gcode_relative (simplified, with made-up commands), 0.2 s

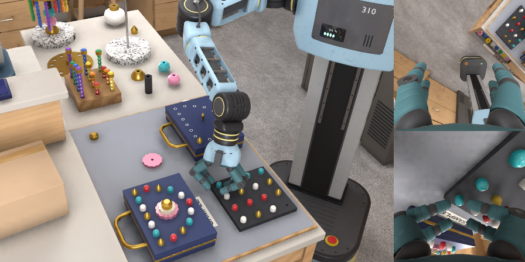R 606 -164 25, 34 4 -94, -10 99 0, 22, tips 19 -19 109, 19 19 109, -19 19 109, -19 -19 109. L 474 234 343, 0 0 -100, 0 -100 0, 112, tips 19 66 131, 19 -66 131, -19 -66 131, -19 66 131. Base. Camera 1408 128 920, -71 -31 -64, -42 90 3

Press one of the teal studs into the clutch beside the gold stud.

G4 P0
